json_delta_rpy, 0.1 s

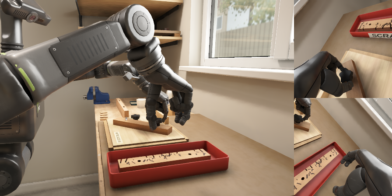R 404 -406 194, 0 0 -100, 98 20 0, 63, tips 15 8 124, 24 85 126, 6 85 125, -10 40 66, -21 39 59. L 507 -115 110, 0 0 -100, -76 65 0, 21, tips 22 -22 124, 14 -70 125, 6 -45 63, -10 -43 56, -22 -42 51. Base. Camera 203 -804 332, 35 92 -18, 94 -35 0

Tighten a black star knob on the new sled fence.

{"right": {"grip": 0.66}, "left": {"position": {"x": -0.5, "y": -0.3, "z": 0.2}, "grip": 0.06}}
